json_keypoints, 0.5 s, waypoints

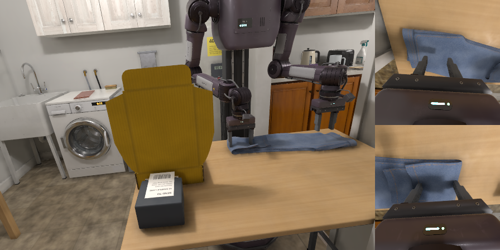R 311 -111 23, 1 0 -100, -1 -100 0, 80. L 364 227 75, 0 0 -100, -1 -100 0, 50. Base. Camera 1116 -391 436, -93 6 -35, 10 99 -8
{"right": {"points": [309.9, -111.4, 143.0, 311.0, -61.2, 23.1, 310.4, -160.8, 22.8]}, "left": {"points": [363.4, 227.3, 195.4, 363.2, 192.3, 75.4, 364.2, 262.3, 75.4]}, "base": [0.0, 0.0, 0.000]}

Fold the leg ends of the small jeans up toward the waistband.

{"right": {"points": [308.2, -74.3, 141.4, 309.1, -24.2, 21.5, 308.5, -124.0, 21.3]}, "left": {"points": [363.5, 227.4, 195.3, 363.3, 192.4, 75.3, 364.3, 262.4, 75.3]}, "base": [-0.1, 0.0, 0.000]}
